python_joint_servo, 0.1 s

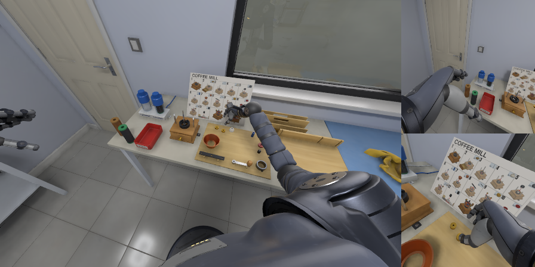R joints 16 34 4 90 36 -62 23, 606 -411 120, 21 29 -93, 93 -37 9, 29, tips 15 16 124, 15 77 125, 7 44 74, -10 40 66, -21 39 60. L joints 21 55 9 115 79 -62 39, 542 296 401, 28 -70 -65, -95 -12 -28, 96, tips 15 12 123, 21 -106 124, 4 -106 125, -13 -107 122, -28 -104 102. Torso joints 783. Base. Head -24 49. Camera 121 -32 672, 60 -27 -75, -41 -91 0
right.servo_j([0.283, 0.591, 0.074, 1.564, 0.636, -1.082, 0.407])
right.gripper.move(0.029)
right.move_thumb(0.015, 0.016, 0.124)
right.move_index(0.015, 0.077, 0.125)
right.move_middle(0.007, 0.044, 0.074)
right.move_ring(-0.010, 0.040, 0.066)
right.move_little(-0.021, 0.039, 0.060)
left.servo_j([0.363, 0.952, 0.149, 2.000, 1.377, -1.079, 0.678])
left.gripper.move(0.096)
left.move_thumb(0.015, 0.012, 0.123)
left.move_index(0.021, -0.106, 0.124)
left.move_middle(0.004, -0.106, 0.125)
left.move_ring(-0.013, -0.107, 0.122)
left.move_little(-0.028, -0.104, 0.102)
torso.move(0.783)
base.move(0.000, 0.000, 0.000)
head.move(-0.418, 0.853)

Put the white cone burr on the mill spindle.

right.servo_j([0.226, 0.572, 0.143, 1.560, 0.561, -1.066, 0.519])
right.gripper.move(0.030)
right.move_ring(-0.010, 0.040, 0.065)
left.servo_j([0.363, 0.952, 0.148, 2.000, 1.376, -1.079, 0.679])
